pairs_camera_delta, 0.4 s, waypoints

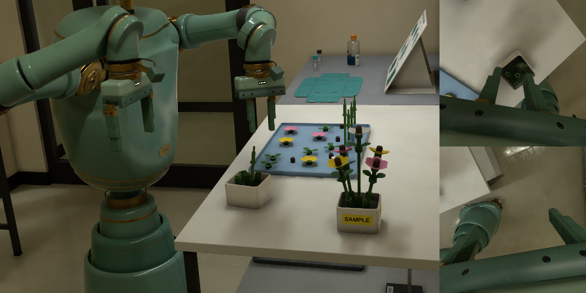R -173 -22 1246, 8 94 33, -42 33 -85, 110. L 100 -48 1480, 7 97 22, -98 11 -17, 36. Base. Camera 1457, -8 -94 -33

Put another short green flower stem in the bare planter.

R: position x=+0 y=+0 z=+0 rotation rx=-0.1 ry=+0.0 rz=+0.0 | L: position x=+90 y=-68 z=+98 rotation rx=-4.2 ry=+0.4 rz=-1.3 grip=+1 | base forward=+0 left=+0 turn_left=+0.0
